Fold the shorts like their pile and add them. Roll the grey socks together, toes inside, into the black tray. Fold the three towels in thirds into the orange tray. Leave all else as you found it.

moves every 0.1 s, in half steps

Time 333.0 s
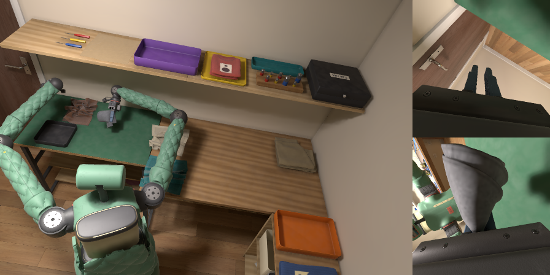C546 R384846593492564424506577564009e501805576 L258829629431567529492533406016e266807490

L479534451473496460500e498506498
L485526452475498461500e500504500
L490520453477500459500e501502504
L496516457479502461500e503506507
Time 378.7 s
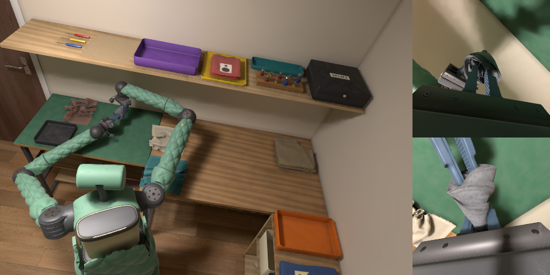C546 R400848625500600500419500559020e515796571 L393845612548501588423550541016e272881490

L503496505e511510508
L503496505e511510508
L503498505e509506508
L502496502e505502505
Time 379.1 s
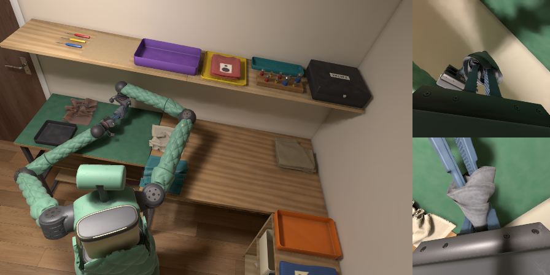C546 R400848625500600500419500559020e514797570 L394845614548502588423550541016e273882492

hold
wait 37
L498498498
L496500497
L496502497
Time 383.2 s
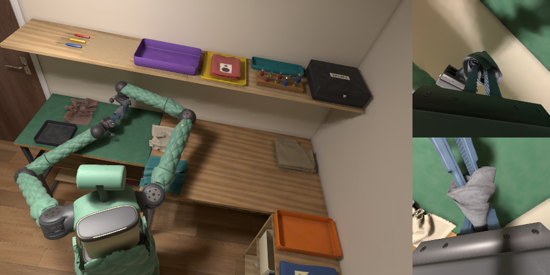C546 R400848625500600500419500559020e514797570 L393845614548501588423550541016e273882492

L496502497
L496504497
L496504497
L496502497
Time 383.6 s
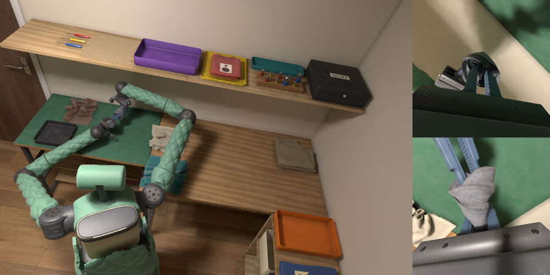C546 R400848625500600500419500559020e514797570 L393847614548501588423550541016e273883491

L496500497
hold
L498498498
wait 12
L499498496
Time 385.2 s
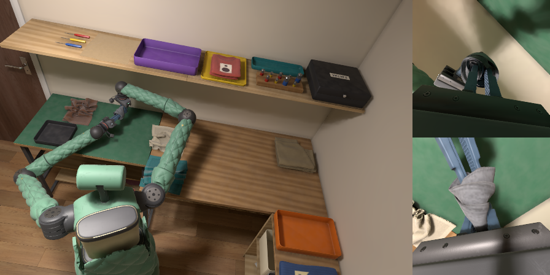C546 R400848625500600500419500559020e514797570 L392847614548501588423550541016e273883491

L497498493
L495498493
L495498493
L498498491
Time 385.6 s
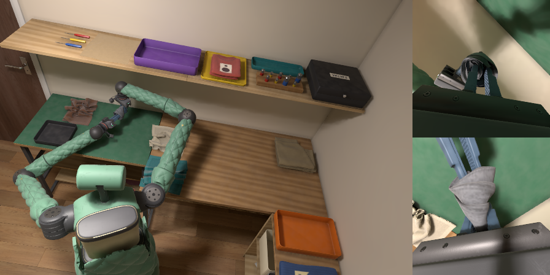C546 R400848625500600500419500559020e514797570 L392847613548501588423550541016e272884490

L498498491
L496496491
L496496491
L497498493
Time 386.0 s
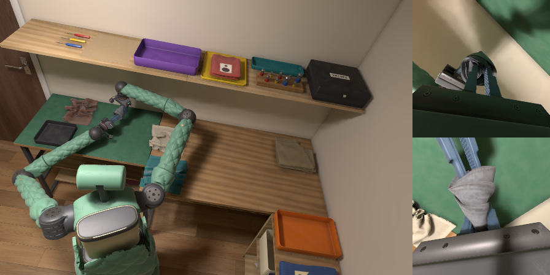C546 R400848625500600500419500559020e514797570 L391848611548501588423550541016e271884489

L497498495
hold
L499496496
hold
hold
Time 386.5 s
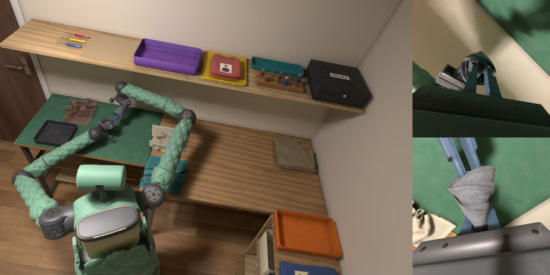C546 R400848625500600500419500559020e514797570 L391848611548501588423550541016e271884488

hold
L500496498500500500496
L500494500
L502492502
L502492502
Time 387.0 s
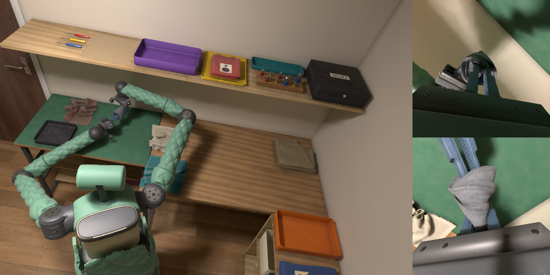C546 R400848625500600500419500559020e514797570 L391847612548502588423550541012e271883489

L504494503
L505494505
L507494507
L505494507
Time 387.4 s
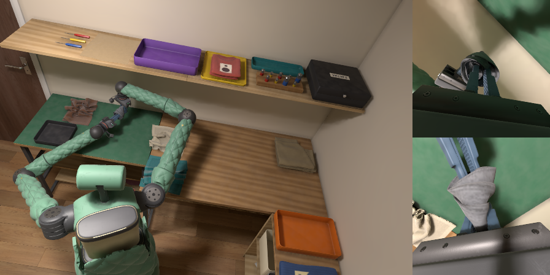C546 R400848625500600500419500559020e514797570 L392847613548502588423550541012e272883490

L505494505
L503494505
L504496503
L502496500
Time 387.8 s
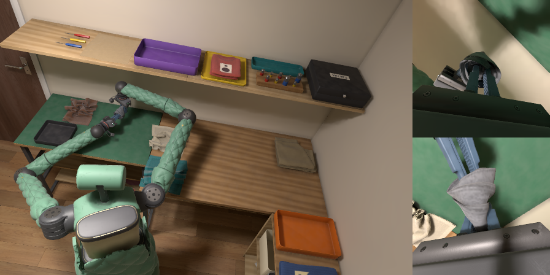C546 R400848625500600500419500559020e514797570 L393846615548502588423550541012e273882492

hold
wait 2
L498496498502500500495
hold
L500498498
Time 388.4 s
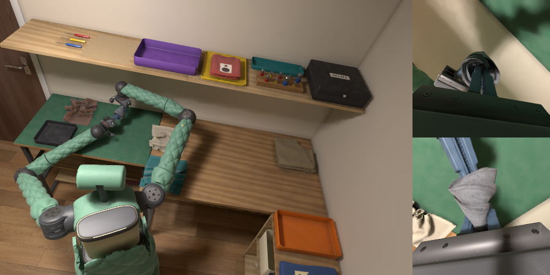C546 R400848625500600500419500559020e514797570 L393846615548501588423549541005e273882492

L500498498500500500497
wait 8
R499496496500500500540
R499496496500500500540
R498496498500500500540
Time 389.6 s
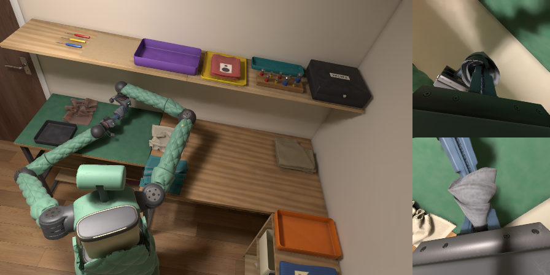C546 R400848625500600500419500559020e514797570 L393846615548501588423549541004e273882492

R498496498500498500540
R498498498500498500528
hold
hold
